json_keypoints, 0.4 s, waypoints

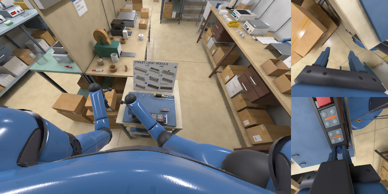R 406 131 91, 0 0 -100, -100 9 0, 20. L 466 385 97, 0 0 -100, -77 -64 0, 60. Base. Camera 99 7 845, 53 5 -84, 9 -100 0
{"right": {"points": [406.9, 131.3, 211.3, 426.2, 129.2, 91.3, 386.6, 132.8, 91.4]}, "left": {"points": [466.5, 385.3, 217.3, 435.4, 359.6, 97.5, 496.8, 410.3, 97.1]}, "base": [0.0, 0.0, 0.000]}

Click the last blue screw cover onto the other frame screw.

{"right": {"points": [406.7, 131.6, 197.3, 421.3, 129.7, 77.3, 391.5, 132.3, 77.4]}, "left": {"points": [466.0, 385.2, 217.0, 435.0, 359.5, 97.2, 496.3, 410.2, 96.9]}, "base": [0.3, 0.2, 0.000]}
